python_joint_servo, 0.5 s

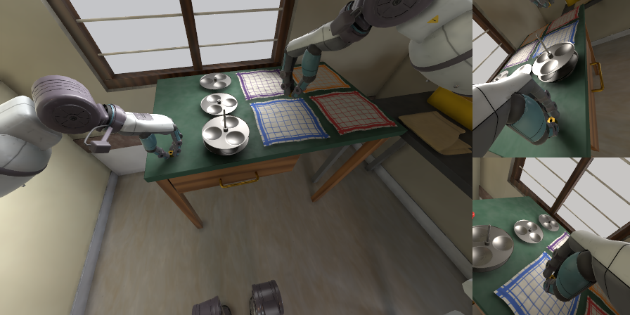R joints 102 72 -48 131 -107 81 -140, 621 -277 975, 0 0 -100, 97 26 0, 4, tips 22 44 153, 33 65 154, 8 72 154. L joints 96 59 -62 128 76 -64 5, 605 117 826, 0 0 -100, -50 86 0, 6, tips 21 -43 153, 34 -69 154, 9 -71 154. Torso joints 288. Base. Head -14 54. Camera 247 -18 1228, 57 -14 -81, -24 -97 0
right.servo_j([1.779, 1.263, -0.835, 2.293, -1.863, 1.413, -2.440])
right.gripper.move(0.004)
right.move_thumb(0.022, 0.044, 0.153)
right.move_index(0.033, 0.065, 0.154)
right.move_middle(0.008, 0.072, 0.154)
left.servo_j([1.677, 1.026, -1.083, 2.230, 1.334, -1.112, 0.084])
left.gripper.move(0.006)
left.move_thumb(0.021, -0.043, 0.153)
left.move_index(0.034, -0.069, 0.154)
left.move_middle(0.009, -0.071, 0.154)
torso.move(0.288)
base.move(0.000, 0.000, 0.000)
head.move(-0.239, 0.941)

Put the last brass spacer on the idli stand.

right.servo_j([1.814, 1.140, -0.857, 2.317, -1.921, 1.507, -2.339])
right.gripper.move(0.000)
right.move_thumb(0.021, 0.062, 0.147)
right.move_index(0.032, 0.058, 0.151)
right.move_middle(0.008, 0.059, 0.147)
left.servo_j([1.769, 1.021, -1.045, 2.227, 1.416, -1.185, 0.120])
left.gripper.move(0.000)
left.move_thumb(0.023, -0.057, 0.148)
left.move_index(0.033, -0.061, 0.151)
left.move_middle(0.008, -0.065, 0.151)
